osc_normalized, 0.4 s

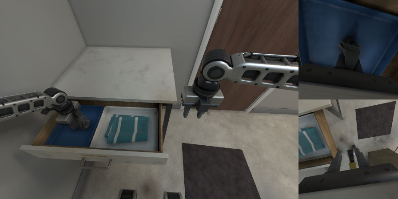R 378 -144 217, 0 0 -100, -1 -100 0, 40. L 418 392 33, 0 0 -100, 100 -1 0, 17. Base. Head 3 49. Camera 118 4 588, 66 3 -75, 5 -100 0

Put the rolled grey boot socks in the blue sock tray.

[0.000, 0.000, 0.000, 0.000, 0.000, 0.000, 0.27, 0.002, 0.000, 0.077, 0.001, 0.004, -0.005, -0.24, 0.000, 0.000, 0.000, 0.000, 0.000]
